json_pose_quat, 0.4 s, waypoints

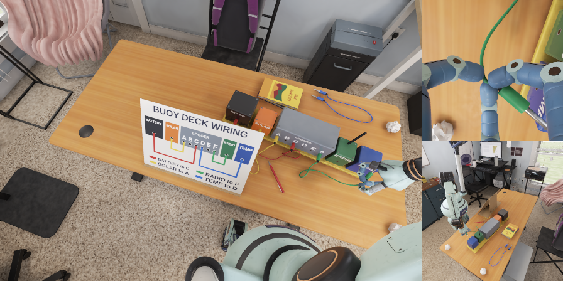R 326 -233 112, -9 28 -96, 89 -40 -20, 6, tips 0 -18 132, 6 0 127, -8 0 128. Base. Head 17 66. Camera 26 228 817, 38 12 -92, 30 -96 0
{"arm": {"position": [0.326, -0.233, 0.112], "rotation": [0.145, -0.836, -0.529, -0.036], "gripper": 0.006, "thumb": [0.000, -0.018, 0.132], "index": [0.006, 0.000, 0.127], "middle": [-0.008, 0.000, 0.128]}, "base": [0.000, 0.000, 0.000], "head": [0.300, 1.157]}

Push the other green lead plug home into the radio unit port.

{"arm": {"position": [0.336, -0.230, 0.111], "rotation": [0.163, -0.728, -0.665, -0.027], "gripper": 0.005, "thumb": [0.000, -0.018, 0.133], "index": [-0.007, 0.000, 0.117], "middle": [0.006, -0.001, 0.117]}}
